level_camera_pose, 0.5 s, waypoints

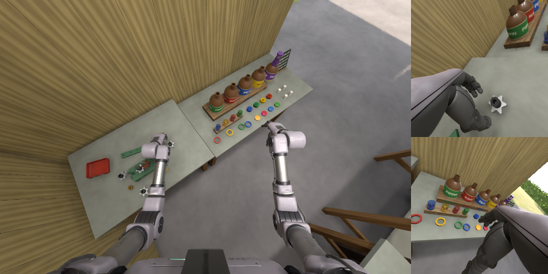R 351 734 299, 0 100 0, 0 0 100, 96, tips 15 -12 123, 26 105 124, 5 106 125, -16 106 122, -40 102 103. L -267 858 289, 0 100 0, 6 0 -100, 51, tips 15 -14 125, 23 -80 125, 5 -80 125, -14 -80 122, -35 -81 110. Base. Camera 954, 0 93 36, 100 0 0
R588684325500600500500500600096t500500500i500500500m500500500r500500500l500500500 L433715322500600500506500400051t500500500i500500500m500500500r500500500l500500500 B500500500

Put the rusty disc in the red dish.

L413694300500600500542500409051
